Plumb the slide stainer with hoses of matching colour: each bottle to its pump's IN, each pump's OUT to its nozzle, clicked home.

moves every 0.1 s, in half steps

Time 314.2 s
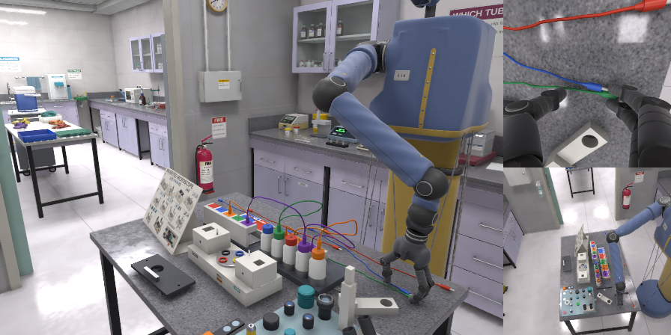C515 R616661487492599511561513422071t500452676i515546678m485546678e567516548

hold
hold
Ri500501501
R504502497m500502501
R507502490
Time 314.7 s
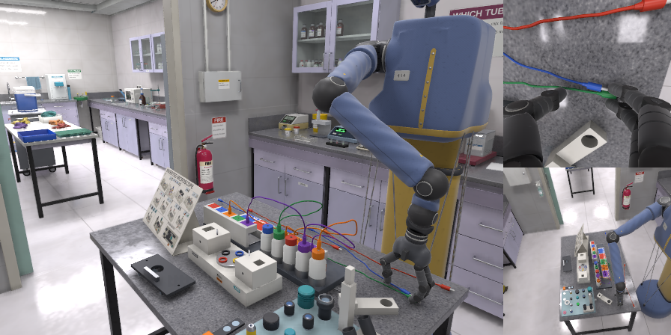C515 R616661486492599511561513422070t500452676i515545678m485544678e568516548

R512502481m500503501
R517502475
R519502472i500503501m500506501
R519500472i500504501
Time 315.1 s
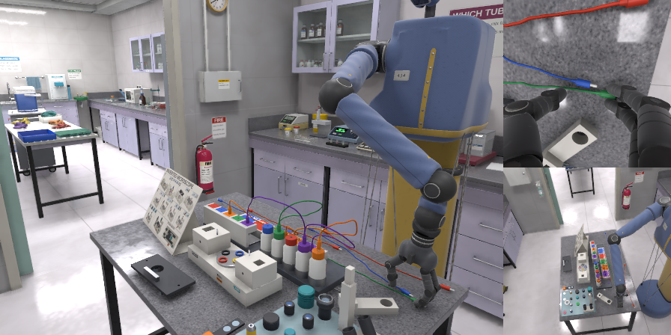C515 R619661481492599511560514422069t500452676i515544678m485543678e572517545

R518500473i500505501m500507501
R514502478m500507501
R512498486502494501500t500506492i500494488m500495488
R507492495500484500500t500511486i500490482m500490482
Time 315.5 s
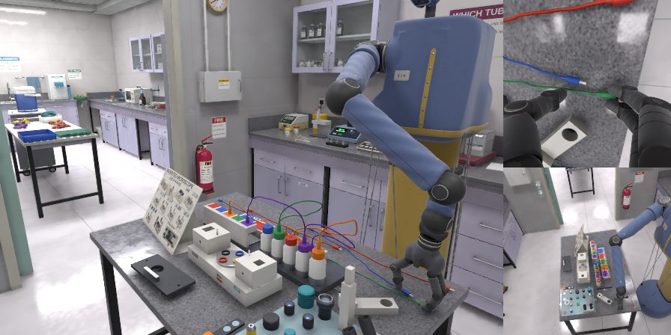C515 R621661477492599511563514424064t500456673i515542673m485542673e577518543

R503484499500474500500t500511484i500489484m500489484
R502476501499466497500t500510489i500490491m500490491e487494504
R504474500500460496500i500490497m500490497e486496506
R503476499500456496500m500491499e490486502
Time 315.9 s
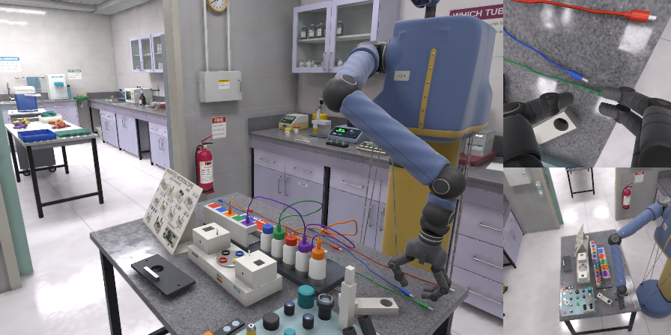C515 R622657477491599509581512443038t500468659i515528660m485529660e575515543

R504476497498452495500t500502500i500495500m500495500e483494507
R506478496498448495500t500505500m500497500e483494507
R505482496498444495500t500501499i500497499m500497499e491488500
R508484493498440495500t500505497i500494498m500494498e488496505
